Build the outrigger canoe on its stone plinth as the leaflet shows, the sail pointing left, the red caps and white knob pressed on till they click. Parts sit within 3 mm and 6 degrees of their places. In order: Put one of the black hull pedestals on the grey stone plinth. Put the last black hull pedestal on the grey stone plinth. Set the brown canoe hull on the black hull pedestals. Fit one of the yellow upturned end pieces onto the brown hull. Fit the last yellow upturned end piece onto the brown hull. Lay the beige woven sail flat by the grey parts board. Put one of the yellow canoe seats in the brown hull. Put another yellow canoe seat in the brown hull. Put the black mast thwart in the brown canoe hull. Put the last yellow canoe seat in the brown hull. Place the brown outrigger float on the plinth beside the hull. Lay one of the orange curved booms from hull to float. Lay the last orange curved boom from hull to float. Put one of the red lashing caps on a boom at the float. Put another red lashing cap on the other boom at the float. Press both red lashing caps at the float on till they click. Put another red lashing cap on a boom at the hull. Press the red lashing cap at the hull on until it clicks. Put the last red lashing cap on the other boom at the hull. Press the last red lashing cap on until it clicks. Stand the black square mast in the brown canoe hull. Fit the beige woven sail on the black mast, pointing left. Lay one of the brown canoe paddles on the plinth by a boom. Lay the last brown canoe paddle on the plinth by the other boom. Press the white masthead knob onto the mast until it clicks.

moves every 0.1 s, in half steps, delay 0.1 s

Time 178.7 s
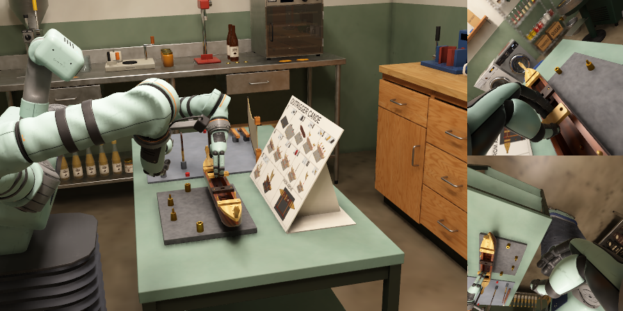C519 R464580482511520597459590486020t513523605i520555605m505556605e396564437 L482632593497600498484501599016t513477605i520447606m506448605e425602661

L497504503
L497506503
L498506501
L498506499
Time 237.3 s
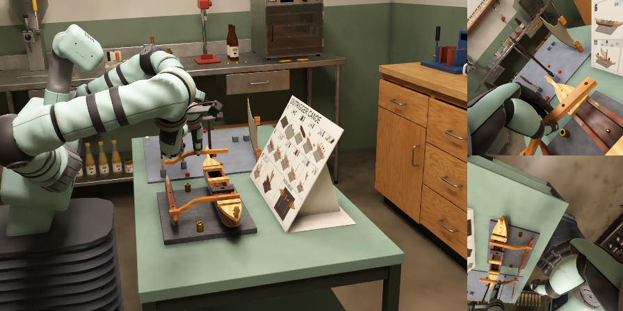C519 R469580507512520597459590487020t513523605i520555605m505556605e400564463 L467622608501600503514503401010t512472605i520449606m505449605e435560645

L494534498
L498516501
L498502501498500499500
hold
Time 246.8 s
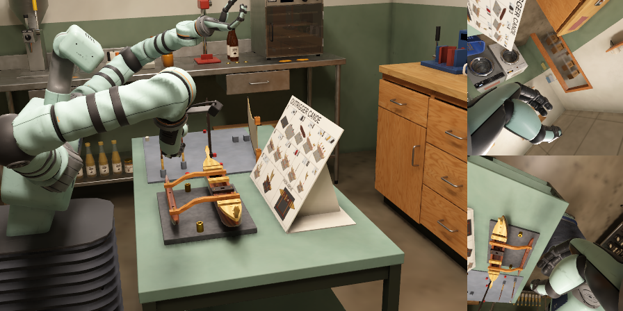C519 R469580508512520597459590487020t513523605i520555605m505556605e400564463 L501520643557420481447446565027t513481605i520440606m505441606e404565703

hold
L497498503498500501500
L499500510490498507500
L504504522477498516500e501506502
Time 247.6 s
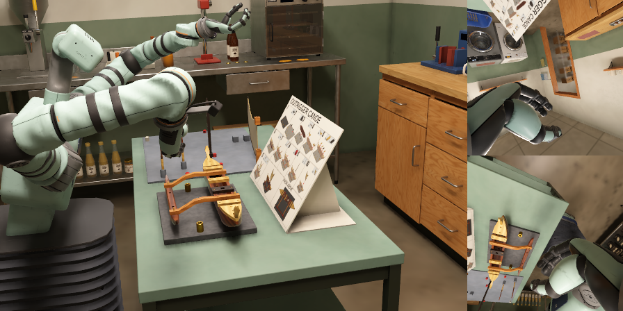C519 R469580508512520597459590487020t513523605i520555605m505556605e400564463 L505526653575434508456460580027t513481605i520440606m505441606e404567705

L507578554423490565500e493514510
L498594549418488572500e490516512
L489600545417482576500e493512508
L474594540419476578500e494508507
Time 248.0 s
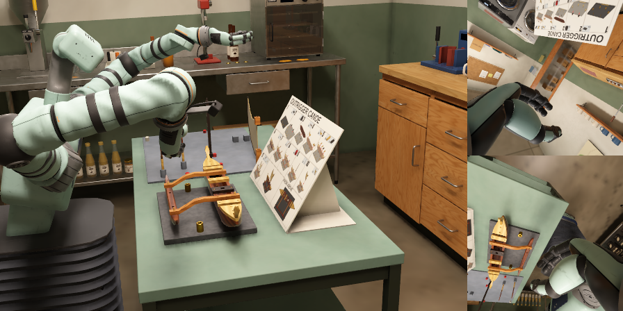C519 R469580508512520597459590487020t513523605i520555605m505556605e400564463 L506550667591503541459497591027t513481605i520440606m505441606e400570708

L458588529424476580500e494504505
L442582514430480582500e494506505
L427570499437484579500e497506503
L418556488446488576500e499504502
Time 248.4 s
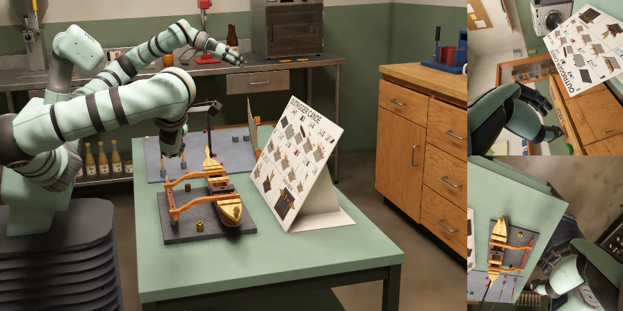C519 R469580508512520597459590487020t513523605i520555605m505556605e400564463 L496569670566566536442514580027t513481605i520440606m505441606e398571709

L414540481454492570500e499504502
L414526481462496564500e499504502
L422514483471500556500e502504501
L433504487478504546500e502500499
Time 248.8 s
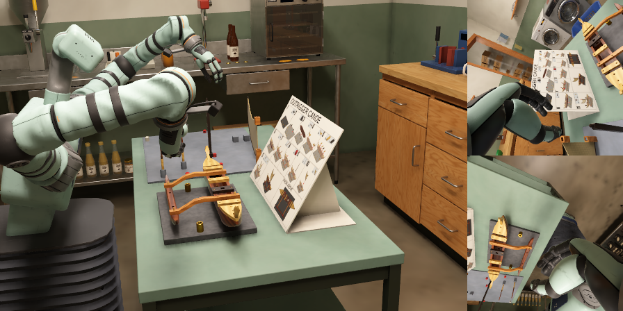C519 R469579508512520597459590487020t513523605i520555605m505556605e400564463 L476579665523597511432508573027t513481605i520440606m505441606e396572711

L446500491484504535500e507502498
L462496493489504524500e504504499
L478496496494502513500e505498497
L490496499e504502499
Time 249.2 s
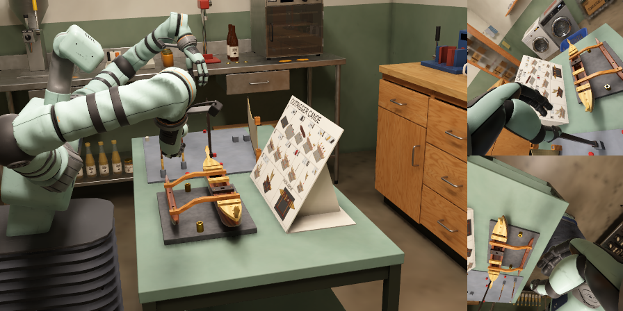C519 R469580508512520597459590487020t513523605i520555605m505556605e400564463 L465580663501600500433501575027t513481605i520440606m505441606e396572711

hold
hold
hold
L503476505
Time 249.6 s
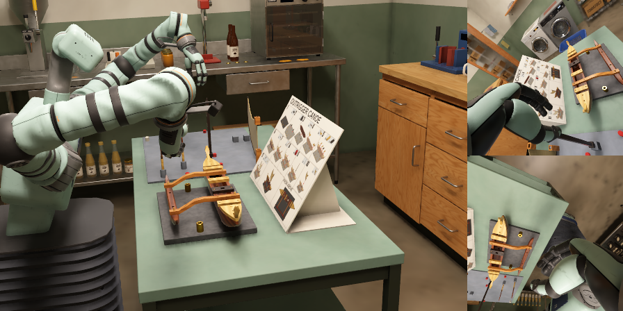C519 R469580508512520597459590487020t513523605i520555605m505556605e400564463 L465579662500600500433500574027t513481605i520440606m505441606e396572711

L511460512
L535464529
L555482545
L554522543
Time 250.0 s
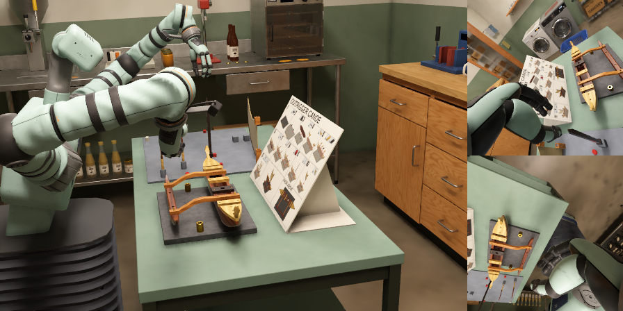C519 R469579507512520597459590487020t513523605i520555605m505556605e400564463 L470573667500600500433500575027t513481605i520440606m505441606e400570709

L540562533
L523584521
L511592514
L504594509
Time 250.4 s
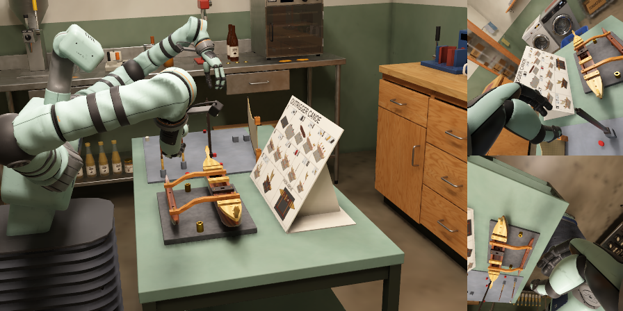C519 R469580508512520597459590487020t513523605i520555605m505556605e400564463 L479588673500600500433500575027t513481605i520440606m505441606e403576709

L503596505
L503596503
L501596502e493534510
L499596502
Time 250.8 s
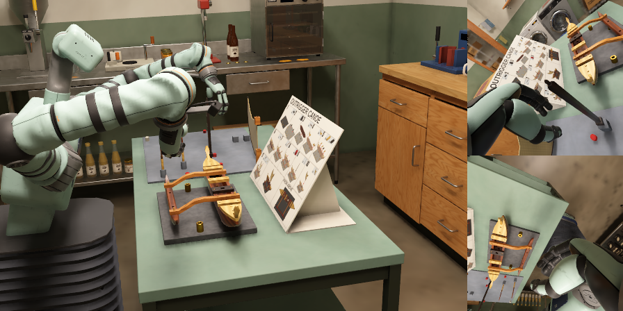C519 R469580508512520597459590487020t513523605i520555605m505556605e400564463 L480610674500600500433500574027t513481605i520440606m505441606e400586713

L499594504
L499594502500502500500
L498592501
L498582501
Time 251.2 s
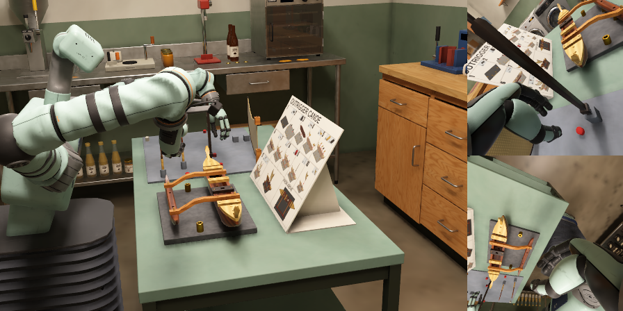C519 R469579508512520597459590487020t513523605i520555605m505556605e400564463 L480634675500600500434500575027t513481605i520440606m505441606e397596715

L498570499
L498550499
L498530501
L498514499
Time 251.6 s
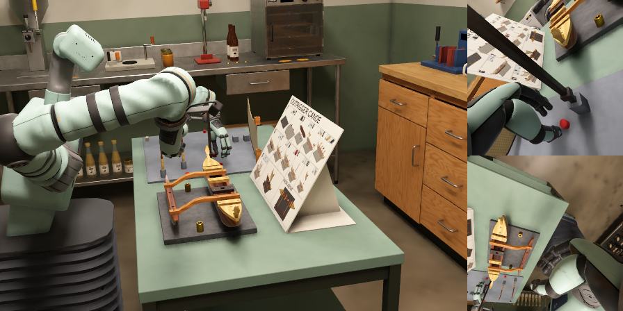C519 R469580508512520597459590487020t513523605i520555605m505556605e400564463 L480646675500600500434500575027t513481605i520440606m505441606e397602715

hold
hold
L498496501
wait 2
L496510499500498500500
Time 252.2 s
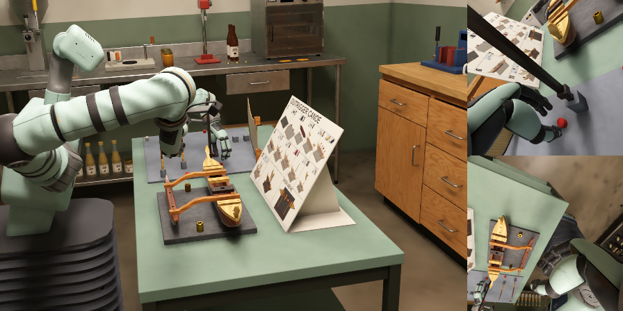C519 R469580508512520597459590487020t513523605i520555605m505556605e400564463 L480647675500600500434500575027t513481605i520440606m505441606e397602715

L496522499
L496524499
L498520499
L498516499
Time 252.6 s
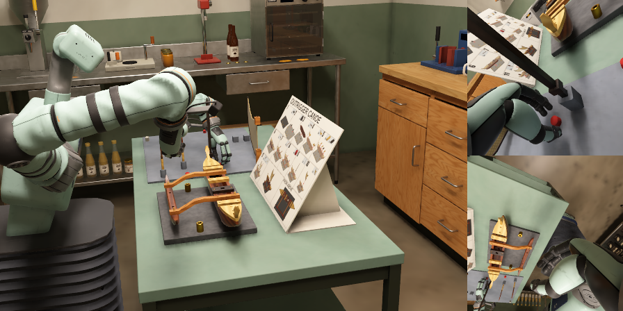C519 R469580508512520597459590487020t513523605i520555605m505556605e400564463 L480652675500600500433500574027t513481605i520440606m505441606e396604715

L498510501
L498504501
hold
hold
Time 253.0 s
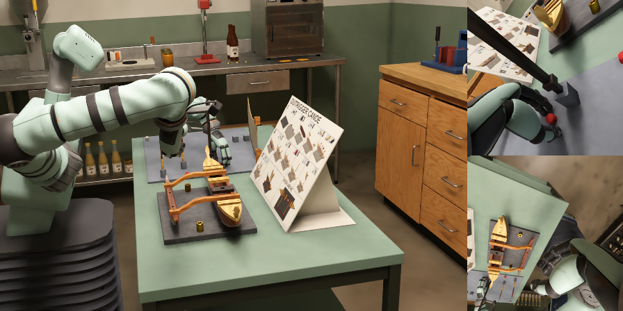C519 R469580508512520597459590487020t513523605i520555605m505556605e400564463 L480654675500600500433500574027t513481605i520440606m505441606e396606715

Lt500493500i500506500m500506500
hold
Lt500493499i500507499m500506499
Lt500493499i500507499m500506499
Li500506500m500506500
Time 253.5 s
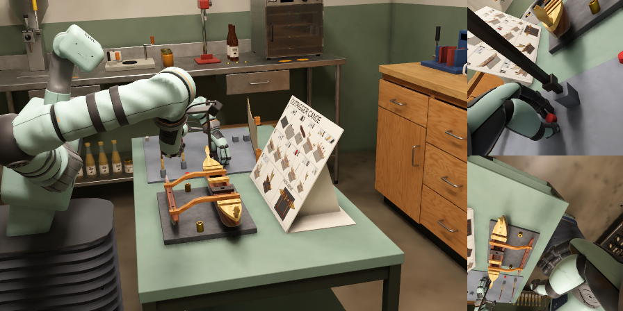C519 R469580508512520597459590487020t513523605i520555605m505556605e400564463 L480654675500600500433500574014t513474605i520447605m505447605e396606715

Lt500496500m500505500
Lt500499500i499500500m500500499
Lt501494498i499501499m500501498
Lt501490496i499503498m500503498
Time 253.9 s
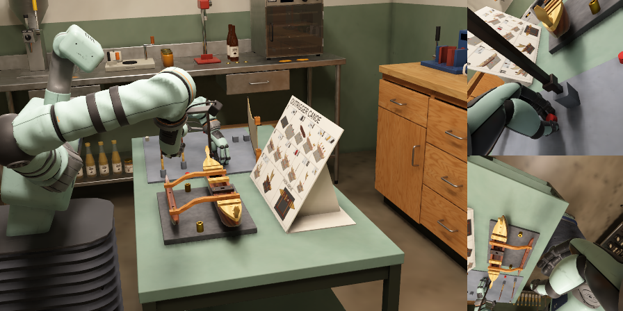C519 R469580508512520597459590487020t513523605i520555605m505556605e400564463 L480654675500600500433500574010t513473605i520450606m505450605e396606715

Lt501490496i499505498m500504498
L498494499t501491497m500506498
L498488499
L498482499i499505498
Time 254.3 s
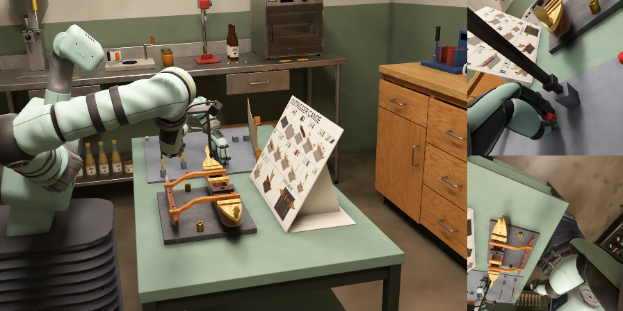C519 R469580508512520597459590487020t513523605i520555605m505556605e400564463 L480654675500600500433500574007t513470604i520450605m506450605e396606715

L498476499
L498474501
L498476501
L498482499
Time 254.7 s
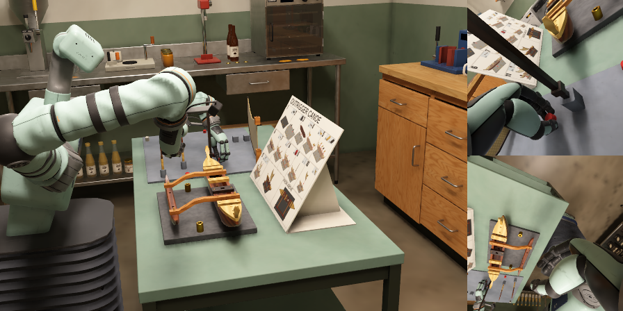C519 R469580508512520597459590487020t513523605i520555605m505556605e400564463 L480649675500600500433500574007t513470604i520451605m506451605e396604715

L498490499
hold
hold
L498474499500502500500t500492498i500504499m499504498
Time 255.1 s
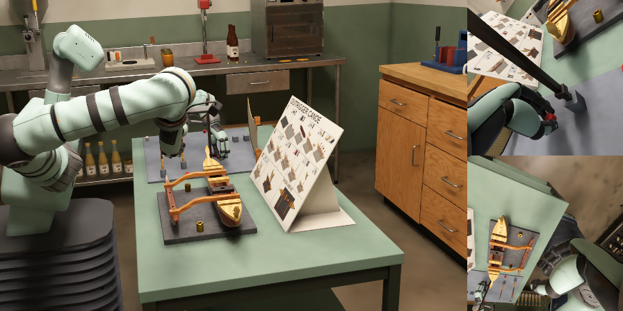C519 R469580508512520597459590487020t513523605i520555605m505556605e400564463 L480648675500600500433500574007t513470604i520451605m506451605e396603715

L499448498500504500500t500493498i500503499e509476496
L505424491500506500500t500494499m500503499e517466492
L509406482500508500500
L517400472500510500500t500494498i499502500
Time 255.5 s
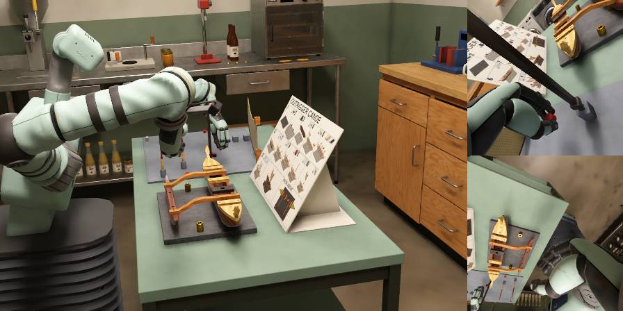C519 R469579508512520597459590487020t513523605i520555605m505556605e400564463 L481635673500600500436500577008t513471604i520451605m505450605e398598715

L523404459500510500500t500494498
L528414446500508500500t500495498
L529426436501508498500
L529436423499510498500
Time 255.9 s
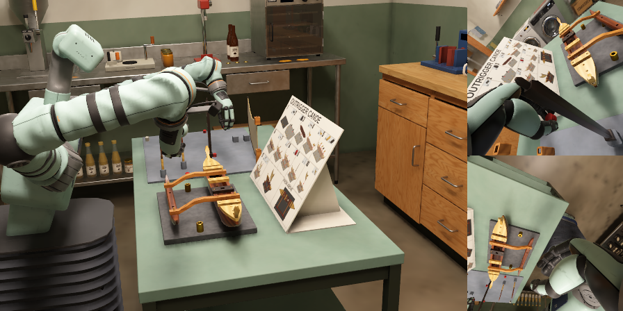C519 R469580508512520597459590487020t513523605i520555605m505556605e400564463 L487616663500600500441500581008t513471604i520450605m506450605e408591709

L527448414499510498500i500502499
L521460406501508498500
L516468403501508498500
L508476400498510499500
